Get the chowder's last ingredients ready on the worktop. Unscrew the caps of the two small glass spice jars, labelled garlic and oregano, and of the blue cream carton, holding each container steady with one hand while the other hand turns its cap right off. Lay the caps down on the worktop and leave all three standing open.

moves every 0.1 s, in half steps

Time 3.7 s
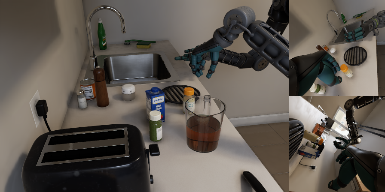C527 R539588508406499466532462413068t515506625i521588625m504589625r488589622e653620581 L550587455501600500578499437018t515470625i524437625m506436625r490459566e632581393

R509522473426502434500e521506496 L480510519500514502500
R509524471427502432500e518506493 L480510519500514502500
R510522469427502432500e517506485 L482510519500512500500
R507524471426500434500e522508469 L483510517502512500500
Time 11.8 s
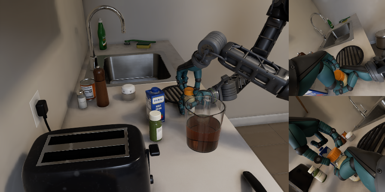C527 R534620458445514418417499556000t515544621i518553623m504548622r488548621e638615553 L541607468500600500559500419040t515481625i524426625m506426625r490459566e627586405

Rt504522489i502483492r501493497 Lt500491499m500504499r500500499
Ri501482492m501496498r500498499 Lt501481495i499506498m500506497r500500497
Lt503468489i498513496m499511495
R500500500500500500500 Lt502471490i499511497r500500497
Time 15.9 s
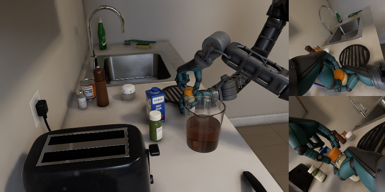C527 R534620458445514418417500555000t516544621i520552623m505547622r488546619e637615553 L540607467500600500575500434030t511477624i524433624m505432625r490458556e628588404

L498500498500464500500
L498500498500462500500t510465487i497516495m500518492r500499500
Rt502519492i499481491 L498500498500462500500
L498500498500462500500t514465487m499519492
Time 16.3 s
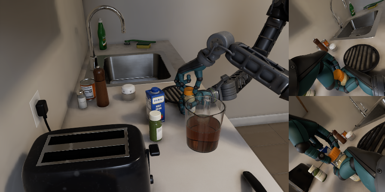C527 R534620458446514417416500555000t515544621i521552623m505547622r488546619e637615553 L540607467500600501589500455030t507477623i525434624m507431625r490457556e630589405

Rt502520491 L498500498500466500500
L498500498500476500500t517464487
hold
L498500498498496500500t518464486
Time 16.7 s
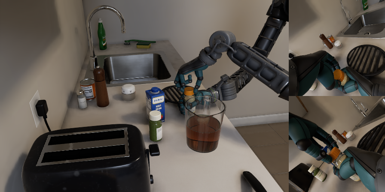C527 R534620458446514417416500555000t515544621i521551623m505547622r488546619e637615553 L540607467500600501595501469030t509478624i525434625m506432625r490457556e630590406

hold
Rt499504500i499493496m500497496r501499497
Rt502516494i499492496m501488492r502493494 Lt503464486i497518494m500515493
Rm501488491r501494496 Lt498464487m500513494
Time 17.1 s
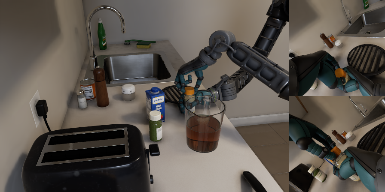C527 R534620458445514418417500555000t516543622i521552623m504545620r489544616e637615553 L540607467500600500595500470029t524477624i523432625m505435624r490457556e629590406

R500500498500502500500m501488491r500497498
Ri499490495m500492492r500500501 Lt496465487i498519494
R500500500i499491495r500501501
Rm500494493
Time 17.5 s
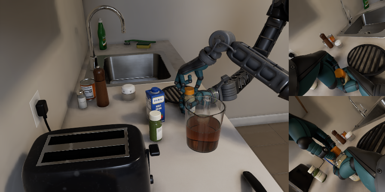C527 R534620458445514418417500556000t517544622i522553623m505538614r490543616e638615553 L540607467500600500595500470029t522477624i523431625m505435624r490457556e629590406

Rm500494493 Lt496465487m501514494
hold
hold
L500500500500488500500t496465487
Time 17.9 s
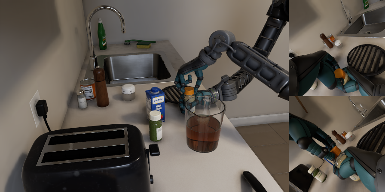C527 R534620458445514418417500556000t516544621i522553623m505536611r489544616e638615553 L540607467500600500595500470030t520477624i523431625m506434625r490457556e629590406

L500502500500474500500
L500502500500468500500
L500502498500468500500
L500502498500468500500
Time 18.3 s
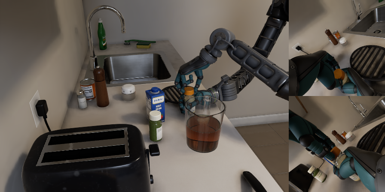C527 R534620458445514418417500556000t516544621i522553623m505536611r489544616e638615553 L540607467500600500599500486030t514477624i523432625m506432625r490457556e629591409

L500502498500468500500t503466488i498518494m500518492
L500502498500468500500
L500502498500470500500
L500502498500480500500
